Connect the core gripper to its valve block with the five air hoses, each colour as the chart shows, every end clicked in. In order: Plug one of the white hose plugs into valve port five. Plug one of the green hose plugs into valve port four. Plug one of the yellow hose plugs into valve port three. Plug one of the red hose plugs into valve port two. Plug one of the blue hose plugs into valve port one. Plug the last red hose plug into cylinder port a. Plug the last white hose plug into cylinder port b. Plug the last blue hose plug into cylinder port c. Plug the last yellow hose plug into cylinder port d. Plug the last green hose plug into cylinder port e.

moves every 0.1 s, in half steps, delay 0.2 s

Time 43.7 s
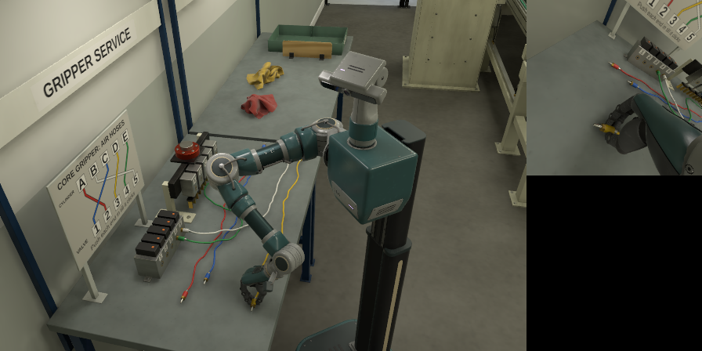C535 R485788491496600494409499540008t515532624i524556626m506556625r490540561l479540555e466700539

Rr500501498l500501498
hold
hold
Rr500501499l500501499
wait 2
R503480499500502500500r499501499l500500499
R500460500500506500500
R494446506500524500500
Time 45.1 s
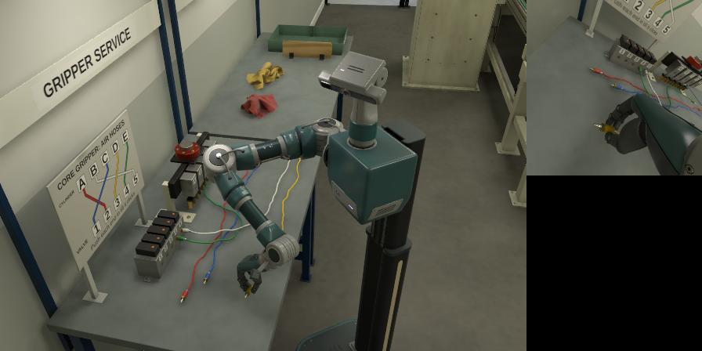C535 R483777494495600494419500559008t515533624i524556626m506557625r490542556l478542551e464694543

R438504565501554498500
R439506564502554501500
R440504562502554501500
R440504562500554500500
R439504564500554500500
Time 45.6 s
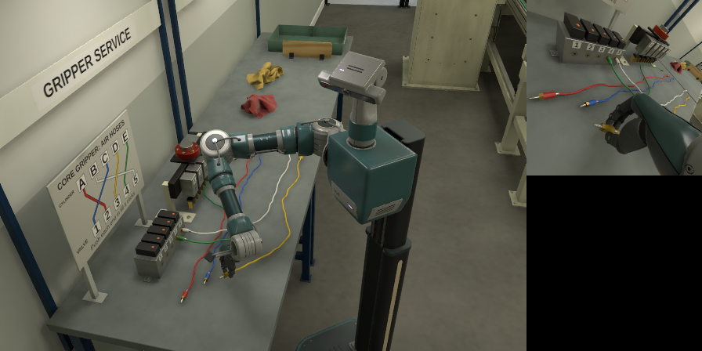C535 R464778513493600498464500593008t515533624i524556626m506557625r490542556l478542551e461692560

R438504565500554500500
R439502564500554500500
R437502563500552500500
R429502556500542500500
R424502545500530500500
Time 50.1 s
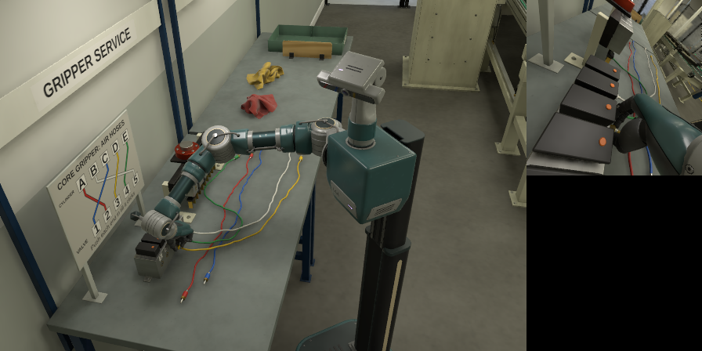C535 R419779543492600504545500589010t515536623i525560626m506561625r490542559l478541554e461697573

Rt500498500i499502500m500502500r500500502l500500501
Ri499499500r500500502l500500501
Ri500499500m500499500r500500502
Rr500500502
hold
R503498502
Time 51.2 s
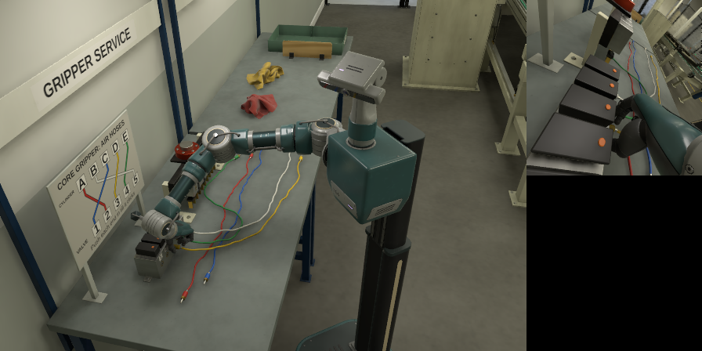C535 R419779543492600504545500589028t515525624i524568625m506568625r490540566l478539560e461697574

R532460493500478500500e499466521
R540466491500462500500
R543468486500454500500
R541472482502450501500
R531482472503448499500
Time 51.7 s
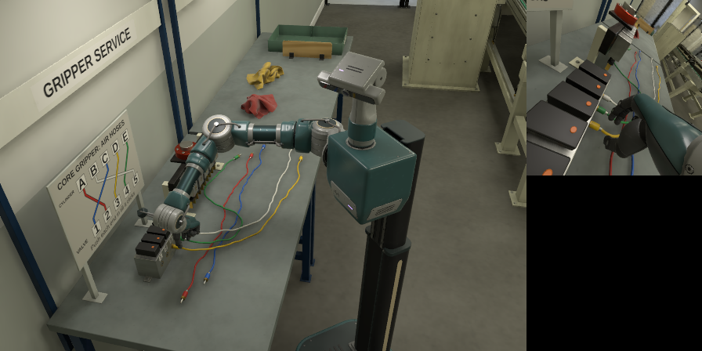C535 R425772542491600502530501595028t515525624i524568625m506568625r490540566l478539560e462690579

R519492460501448498500
R511500451500448500500
R506504443502446501500
R504504442502448501500
R504504442500448500500
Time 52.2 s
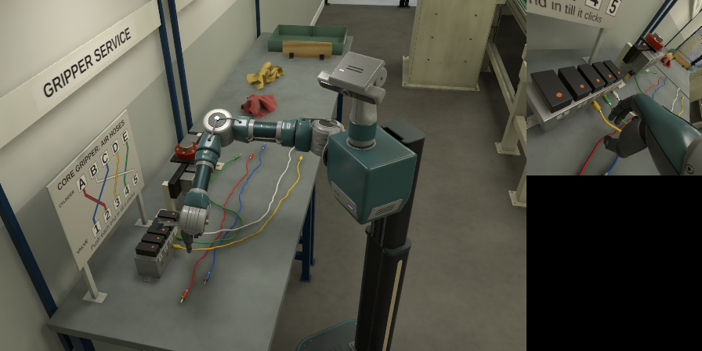C535 R432768533491600498482500598028t515525624i524568625m506568625r490540566l478539560e462685579

R505506445500448500500
R505506445500448500500
R503506444500448500500
R503504444499448502500
R504504446499452502500e500492481
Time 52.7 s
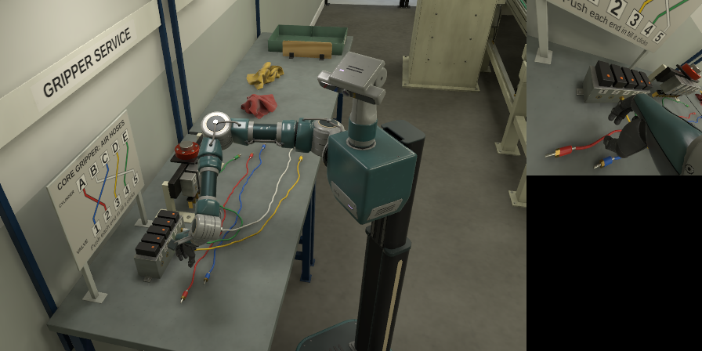C535 R432770516494600495433499574028t515525624i524568625m506568625r490540566l478539560e461684573

R504504454502458501500
R503502464502468501500
R502502478499480502500
R502500489497490501500
hold
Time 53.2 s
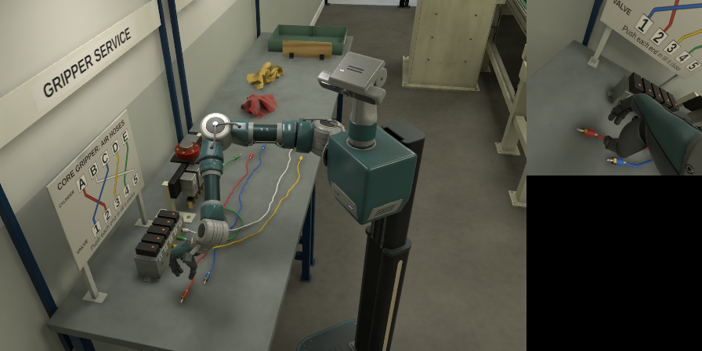C535 R432772505495600494411498545028t515525624i524568625m506568625r490540566l478539560e461683568

R503498499500500500500
hold
hold
hold
hold
hold
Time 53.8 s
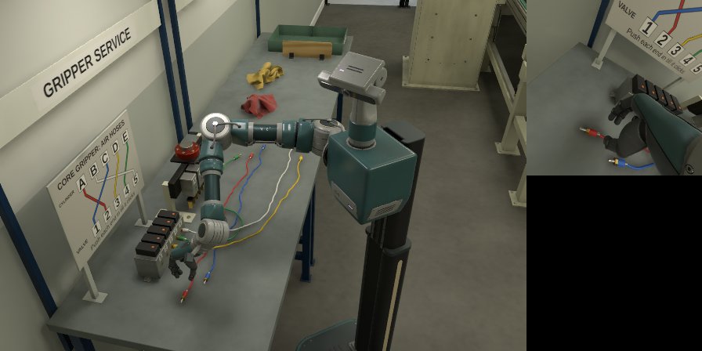C535 R432772503496600493409499541028t515525624i524568625m506568625r490540566l478539560e461683568

R500518493
R498538487
R498556485
R497562486
R500550493
R501530498
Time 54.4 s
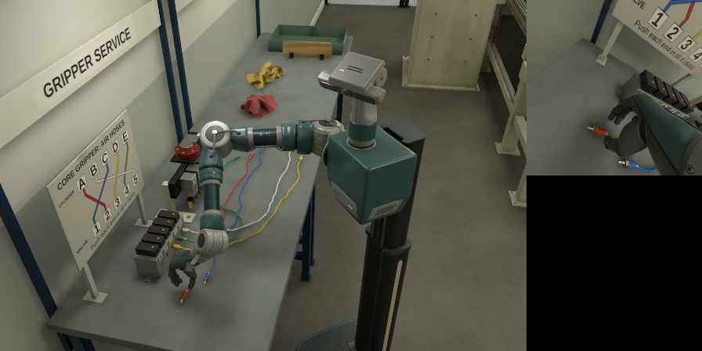C535 R431781501496600493409499542028t515525624i524568625m506568625r490540566l478539560e461687565

R503518499
R503512499
R503506499
hold
hold
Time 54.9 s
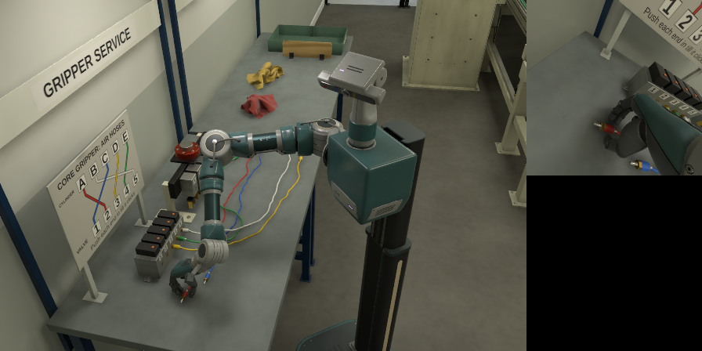C535 R431788500495600493409499542028t515525624i524568625m506568625r490540566l478539560e461693562

Rt500504500i500495500m500496500
hold
Rt500505500i500495500m500496500
Rt500504500i500495500m500496500
R503502499t500504500i500495500m500496500
Rt500505500i500495500m500496500
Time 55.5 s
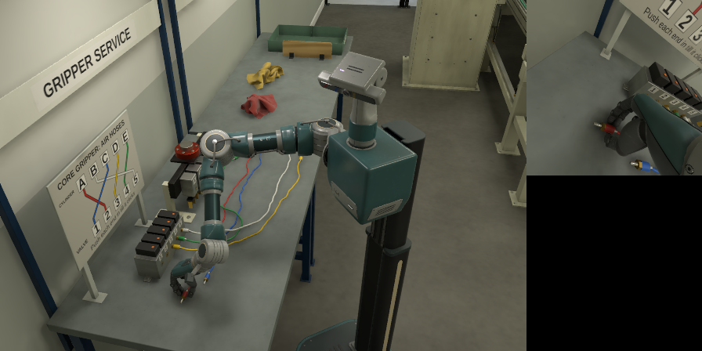C535 R431788500495600493409499542020t515529624i524563625m506564625r490540566l478539560e461693562

Rt500505500i500495500m500496500
Rt500506500i500495500m500496501
R502502501502500501500t500502500i500499500m500496501
Rt501504499i499498499m500499500
Rt501511497i499495498m500498498r500500499l501500499
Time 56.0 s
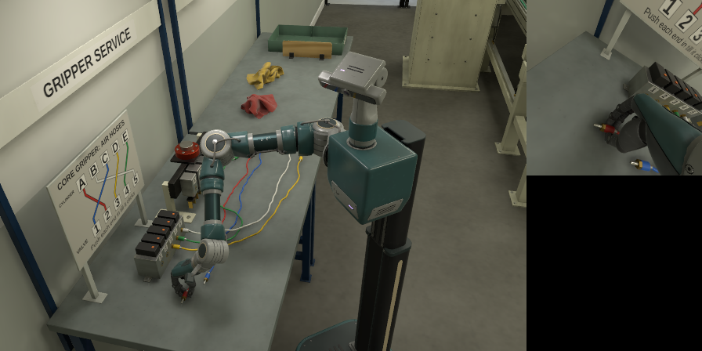C535 R431788500495600493409499541011t515532625i524557626m506558626r490540566l478539560e461693562

R504504500t502517494i498492497m500496497r500500497l501500497
Rt502521493i498490497m499493497
Rm499493497r500500497l501500497
Rr500500497l501500498
Rl500500498
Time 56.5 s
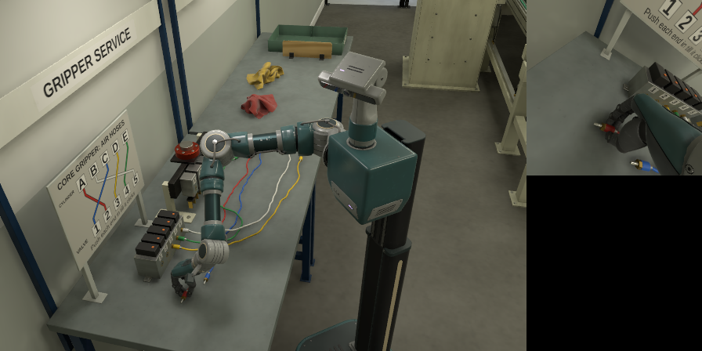C535 R431788500495600493409498541008t515534624i524557626m506558625r490540563l479539557e461693561

Rr500500497l500500498
hold
Rm500492497r500501497l500501498
hold
hold
Ri498489496r500501499l500501498
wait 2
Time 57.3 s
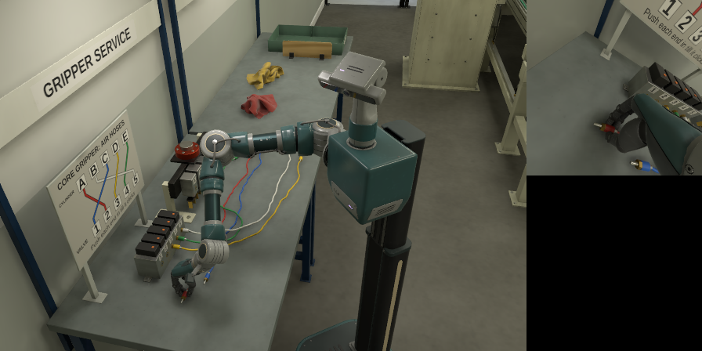C535 R431788500495600493409498541008t515534624i524557626m506557625r490541557l478541553e461693561

R503482499500502500500r499501499
R503464499500508500500
R503454499500524500500
R504456500500540500500
R506464506500548500500
R505474515501552498500
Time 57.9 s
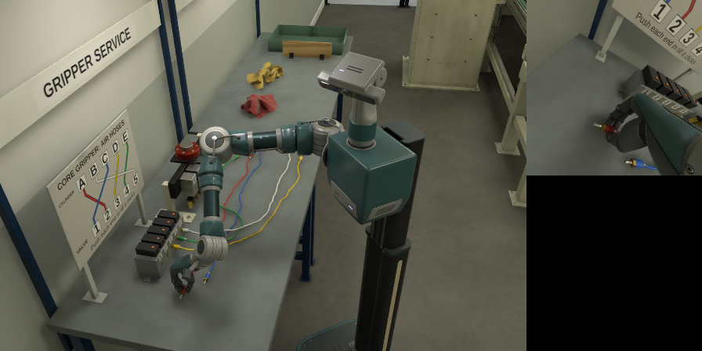C535 R431782500495600494413498549008t515534625i524556626m506558625r490542556l478541551e461690561

R507486527501554498500
R510496538500552500500
R511504544500552500500
R511506544500554500500
R511504544500554500500
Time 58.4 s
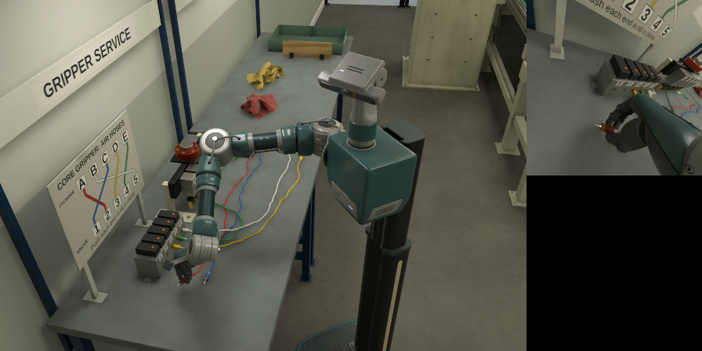C535 R432777506493600497445499584008t514534625i524556626m506558625r490542556l478541551e461691559

R509504543498552499500
R511504544499552497500
R511504544501554498500e500510519
R511504544500554500500e500508519
R505504543500552500500
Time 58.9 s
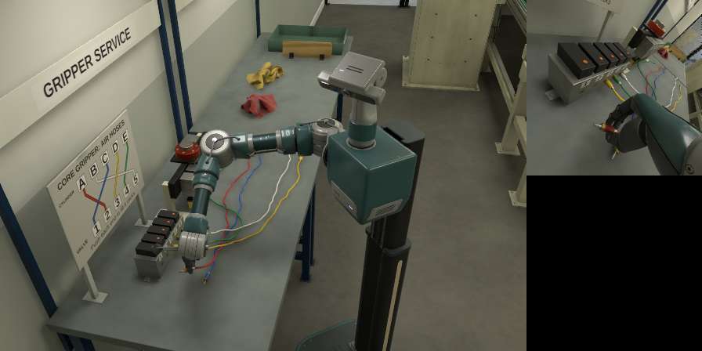C535 R434778518492600499492500600008t514534625i524556626m506558625r490542556l478541551e461695564

R484504542500544500500
R463504538501532498500
R459500527501518498500
R465498512500506500500
R482496503
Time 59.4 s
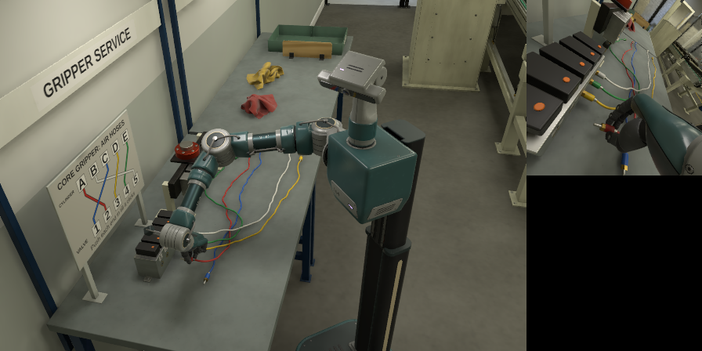C535 R431779530493600503535499594008t514534625i524556626m506558625r490542556l478541551e461698569

hold
hold
hold
R490498501500508500500
R482498503500516500500
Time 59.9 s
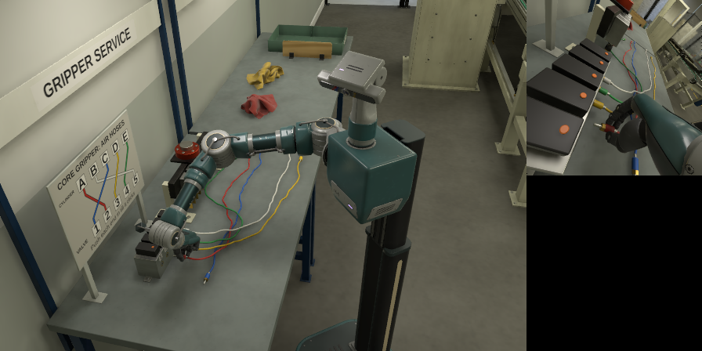C535 R426779532494600503538499593008t514534625i524556626m506558625r490542556l478541551e461698568

R482500503500512500500
R485500502
R487498502
R489498503499500502500
R488498500501500503500
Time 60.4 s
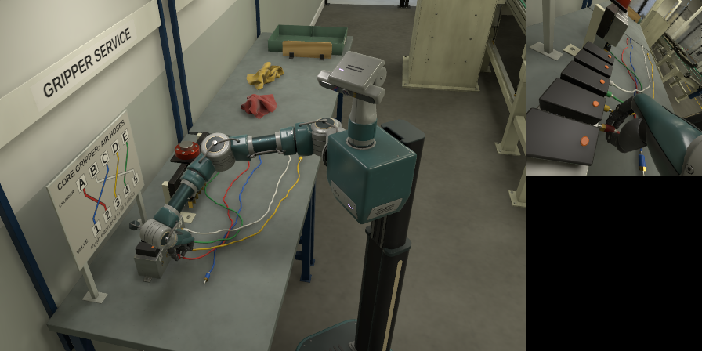C535 R422779533494600504545499589008t514534624i524556626m506558625r490542556l478541551e461699566

R488498500501502503500
hold
R496498500501500503500
R496498500
hold
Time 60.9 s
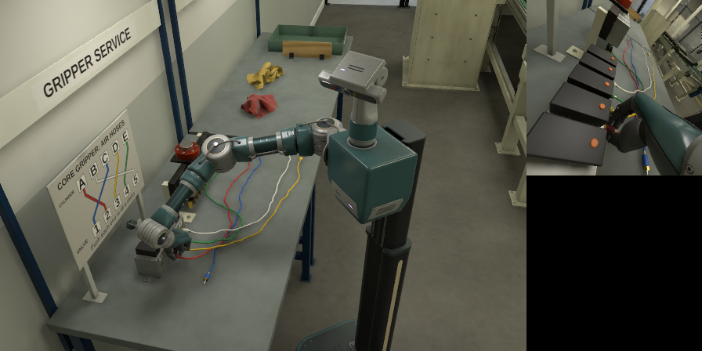C535 R419779533493600504545500589008t514534624i524557626m506558625r490542556l478541551e461700564

R496496500t503522492i497488495m499490495r500501500
R494496499500500504500t504529488i496485493m499487493
R488494497i496484493
R483494497501502505500t505529487
R480496498502502508500
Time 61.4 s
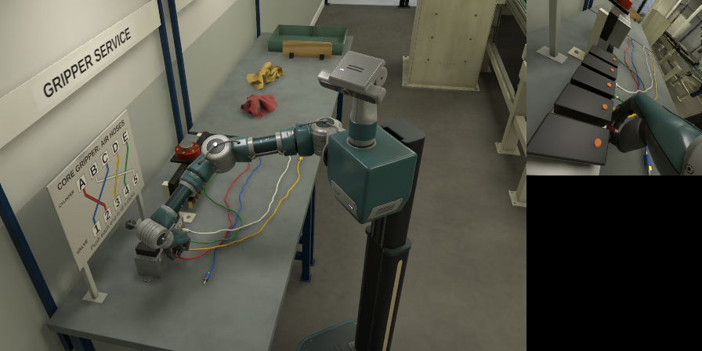C535 R418779533492600504545500589007t513535624i523557626m506558625r490543556l478541551e461699563

R476496497502502508500t505528488
R475494499500502507500
R477494500
hold
hold
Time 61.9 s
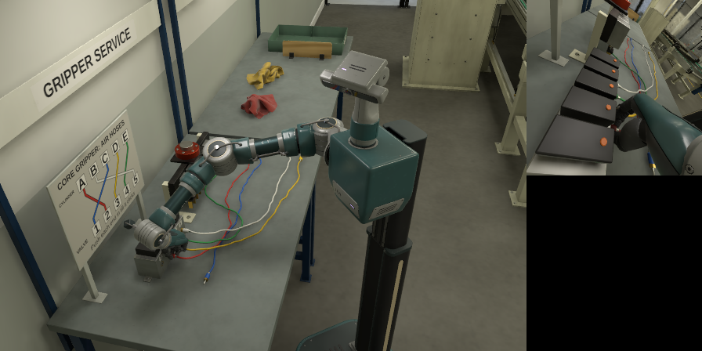C535 R416779533490599505547500588007t512539623i523560627m505561626r490543556l478541551e462700560

R489496498498498499500
R494496499498496496500
R504498498
R514500497500498500500
R514500497
hold
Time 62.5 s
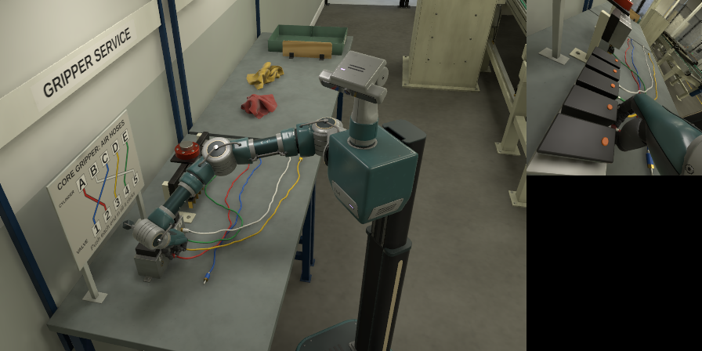C535 R416779533492600505546500589007t513538624i524560627m506561626r490543556l478541551e462700561

hold
R505498496m499484493
R499498497498500499500t503518493i498488495m499490495r500499501l500499501
Rt502501498i499500498m500500498r500498506l501498506
Rt501489500i500508499m500507499r500499506l501498505
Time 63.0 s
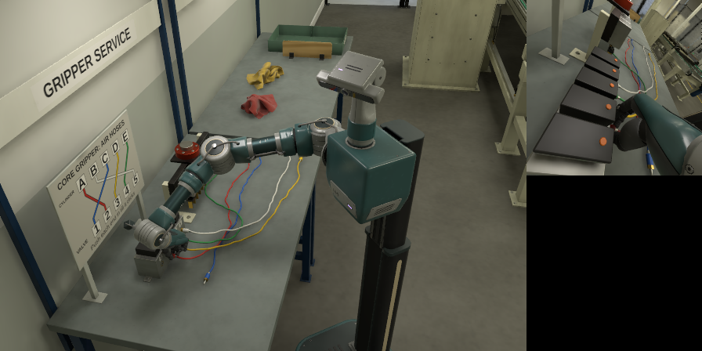C535 R417779533492600505546500589007t514538624i524559627m506560626r490543556l478541551e461700562

Rt501487500i500509499m500508499r500499504
Rt501488501i500508499m500508500r500500502l500500502
Rt500495501i500503500m500503501r500500502
Rr500500502l500500502
R504496500t500501500m500499500r500500502
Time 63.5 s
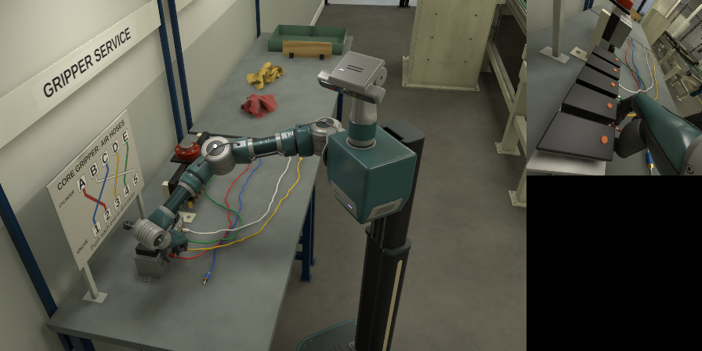C535 R416779532492600504546500589027t515526624i524568625m506568625r490541562l479539556e462700562

R513480498500498500500l501500502
R521466496500492500500r500499501
R526466495500478500500r500499501
R529472494502462501500
R532476493502452501500
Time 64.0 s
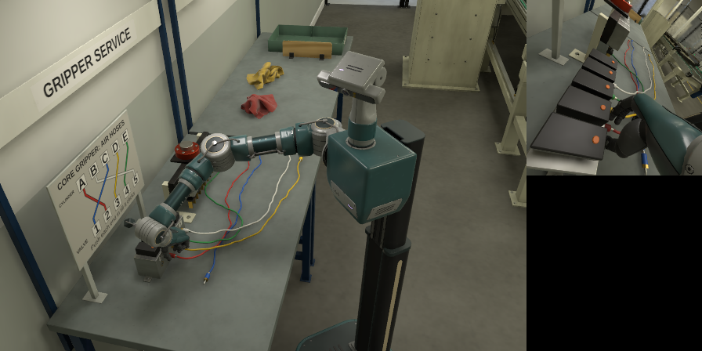C535 R418776532492600504543500590028t515525624i524569625m506569625r490541565l479539559e461697564

R533476492501448498500
R535478493501446498500
R535482493500446500500
R536490491500448500500
R536498487502448501500
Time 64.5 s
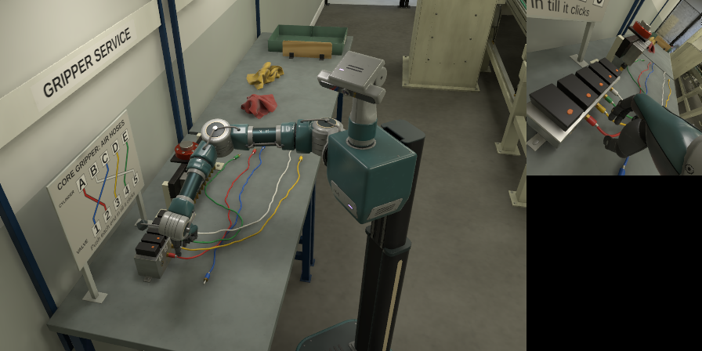C535 R426769531491600501501499600028t515525624i524569625m506569625r490540566l479539559e461690573

R537504485502448501500
R537506485500448500500
R537508485500446500500
R538508488502446501500e503490514
R537508485502448501500e503488511
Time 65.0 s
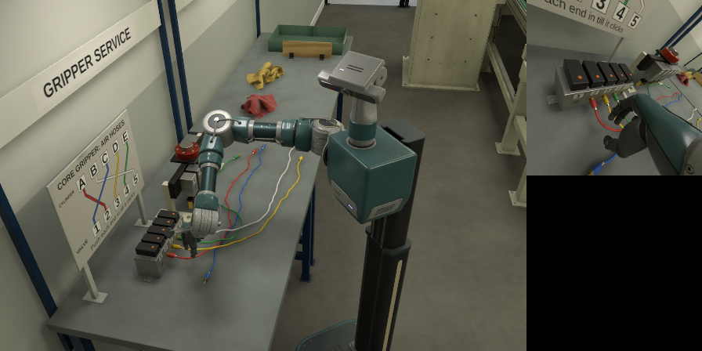C535 R434769527492600497457499590028t515525624i524569625m506569625r490540566l479539559e462686580

R537506485500448500500
R534506486500452500500
R529506490500458500500
R524504491500468500500
R517502494500478500500
